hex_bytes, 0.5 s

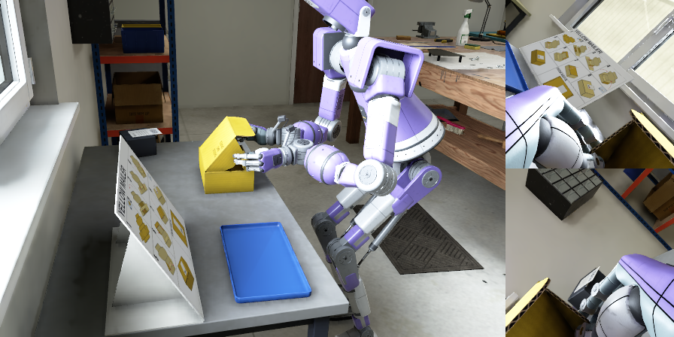R -71 541 1589, -86 11 -49, -50 -8 86, 0, tips 17 37 124, 24 53 126, 6 51 123, -10 43 56. L -32 541 1378, -98 12 15, 16 8 98, 1, tips 16 -38 125, 25 -54 126, 7 -53 125, -10 -43 56. Base. Camera 655, 1 39 92, 100 -2 0

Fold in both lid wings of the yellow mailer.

800800800800800800FFF7FF8037F48008008008008008008008008008087D87CF800800800DF17FF88E80F80D76681380D78280E7FF802816800800800
